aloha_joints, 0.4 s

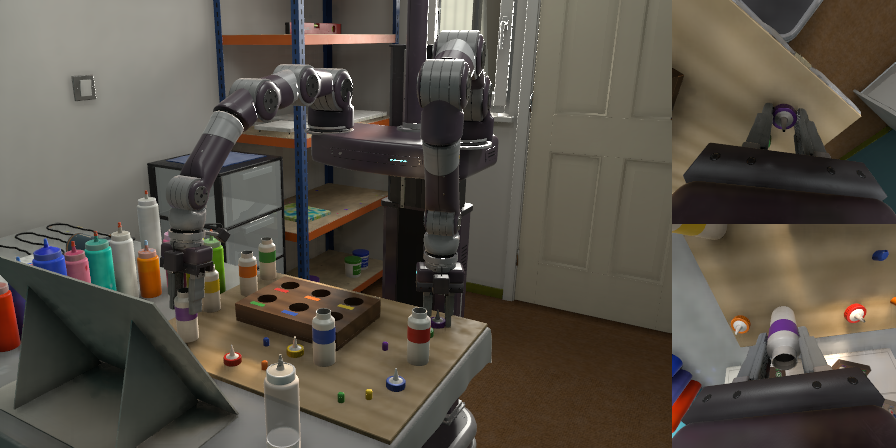R joints -5 82 3 48 0 40 0, 633 -139 91, 14 1 -99, -9 100 0, 40. L joints 15 54 41 103 0 -18 15, 286 247 22, -1 0 -100, -49 87 0, 32. Torso joints 806. Base. Camera 1358 728 597, -78 -54 -30, -57 82 -1
[0.257, 0.944, 0.711, 1.805, -0.009, -0.314, 0.268, 0.34, -0.087, 1.432, 0.047, 0.830, -0.003, 0.693, 0.002, 0.43, 0.806, 0.000, 0.000, 0.000]

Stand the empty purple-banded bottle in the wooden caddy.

[0.259, 0.943, 0.710, 1.804, -0.009, -0.312, 0.265, 0.23, -0.228, 1.121, 0.196, 1.176, -0.002, 0.516, -0.003, 0.31, 0.806, 0.000, 0.000, 0.000]
